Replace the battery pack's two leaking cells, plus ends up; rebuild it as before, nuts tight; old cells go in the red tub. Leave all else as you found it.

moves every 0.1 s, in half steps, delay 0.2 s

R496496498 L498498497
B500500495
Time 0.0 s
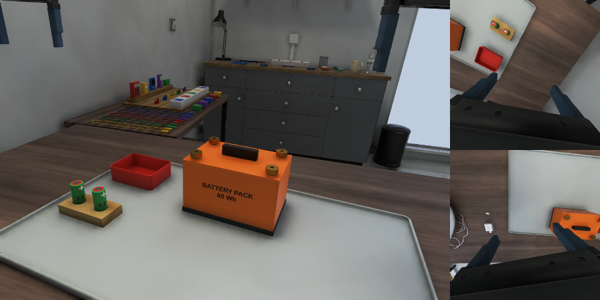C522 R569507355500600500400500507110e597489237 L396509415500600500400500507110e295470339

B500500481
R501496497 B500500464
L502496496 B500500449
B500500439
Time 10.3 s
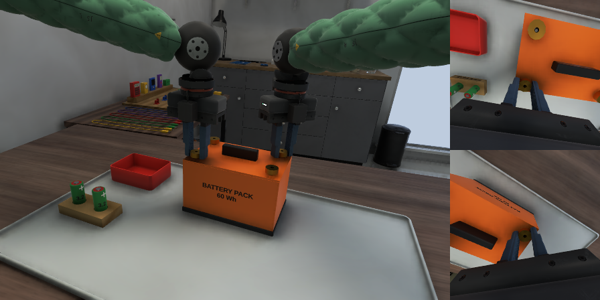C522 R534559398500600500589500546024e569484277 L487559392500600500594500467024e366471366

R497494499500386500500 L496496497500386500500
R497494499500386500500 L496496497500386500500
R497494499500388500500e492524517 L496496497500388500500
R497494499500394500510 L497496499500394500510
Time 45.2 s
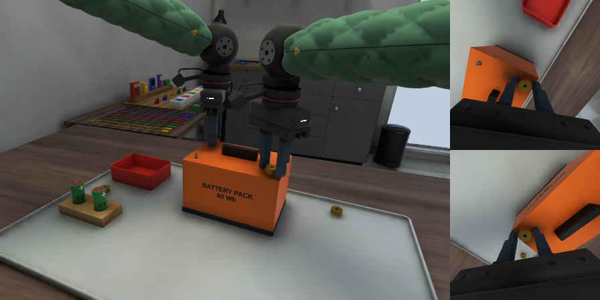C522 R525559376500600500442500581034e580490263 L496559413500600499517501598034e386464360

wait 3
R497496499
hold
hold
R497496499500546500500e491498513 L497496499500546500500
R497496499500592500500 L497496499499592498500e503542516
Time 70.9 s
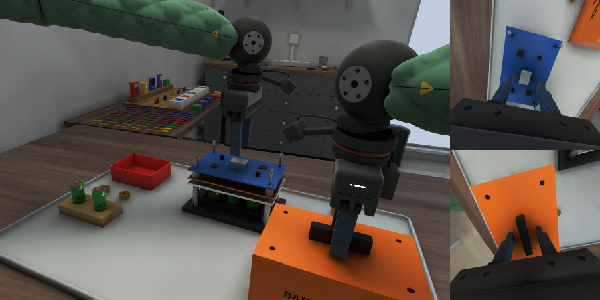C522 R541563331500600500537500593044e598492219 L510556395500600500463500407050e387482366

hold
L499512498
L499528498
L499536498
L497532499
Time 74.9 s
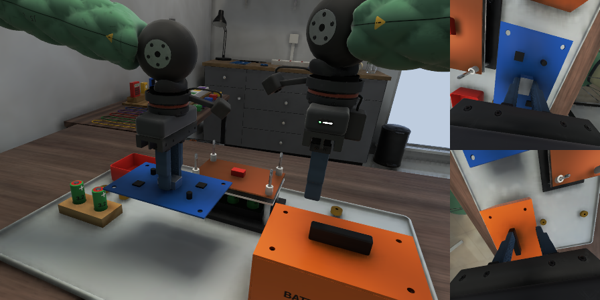C522 R533549346500600500537500593044e593485232 L477562361500600500462500407023e355474367

R452502594 L491586491e519552513
R452504594 L496574495
R453506591 L498560496
R453510587 L497544499
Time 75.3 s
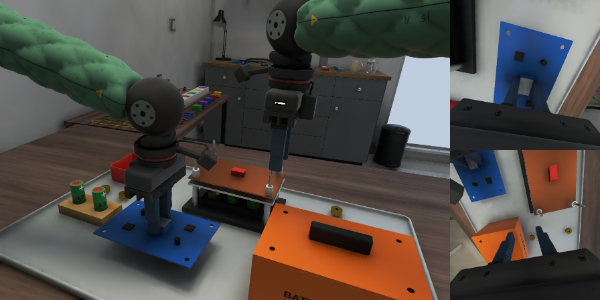C522 R524549367500600500537500593044e584483253 L474582357499600500463500407023e355482370

R456512581 L497528499
R461512572e445516579 L497512499
R468514559e450516568 L499500498500500500527
R477514544e460518555
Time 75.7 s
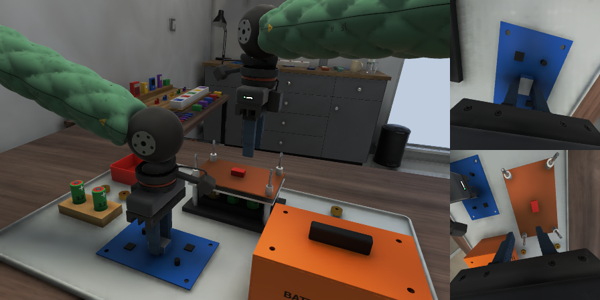C522 R514552385500600500537500593044e573484271 L474591357499600500462500407023e357489371

R482514533 L499496498
R491508518 L497498499
R495500504
hold
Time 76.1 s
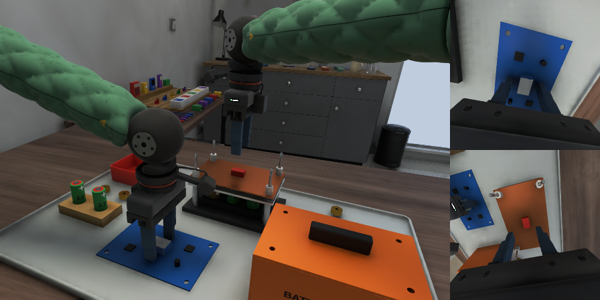C522 R510556395500600500537500593044e566485280 L474591357499600500462500407050e357489371

hold
hold
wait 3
R499498498
hold
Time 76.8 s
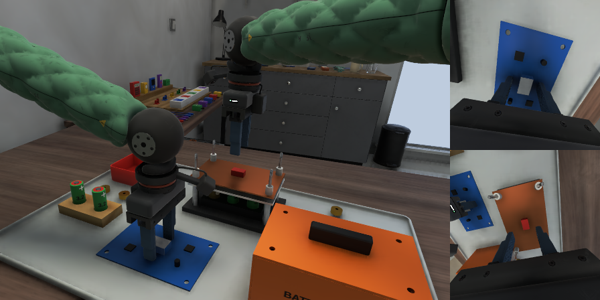C522 R510556395500600500537500593044e565486281 L473591357499600500462499407050e357489371

hold
R499496498
hold
R499500498
R499520498
R501542497
R499552498
R500550500
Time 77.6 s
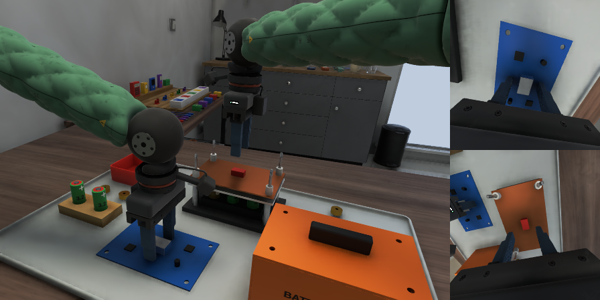C522 R510558395500600500537500593044e566487281 L473591357499600500462499407050e357489371

R499540498
R499528498
R497510499
hold
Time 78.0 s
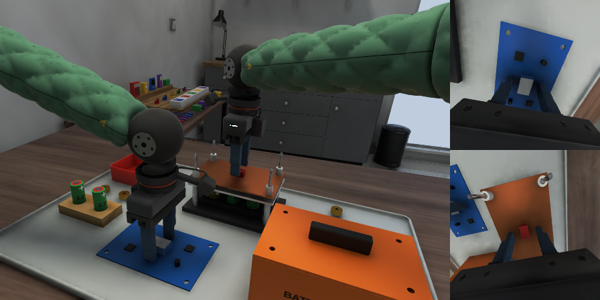C522 R511569395500600500537500593044e566492282 L474591357499600500462499407050e357489371

hold
R499498498500500500466
hold
hold
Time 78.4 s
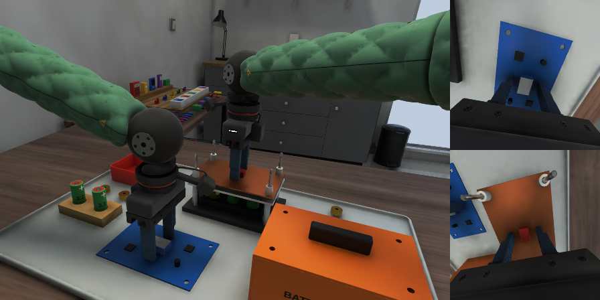C522 R510570395500600500537500593044e566493282 L473591357499600500462499407050e357489371

hold
hold
R496496497500500500493
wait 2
R499496498
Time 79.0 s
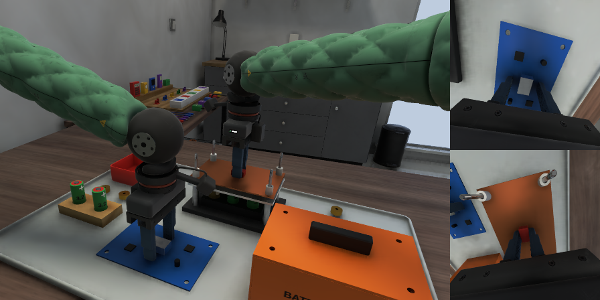C522 R510571395500600500537500593017e566493282 L474591357499600500462499407050e357489371

hold
hold
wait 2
R497472499
R497446499
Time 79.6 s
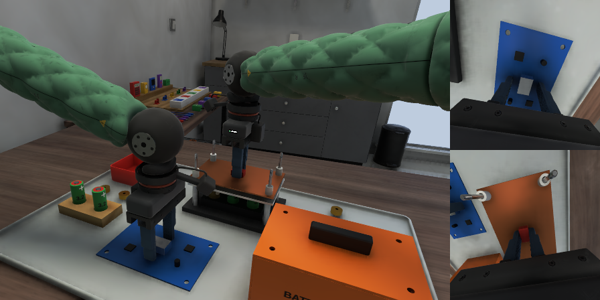C522 R510571395500600500537500593017e566493282 L474591357499600500462499407050e357489371

R499420498e487470506
R499406498 L499492498
R501410497 L499472498
R506430495 L499446498500500500485
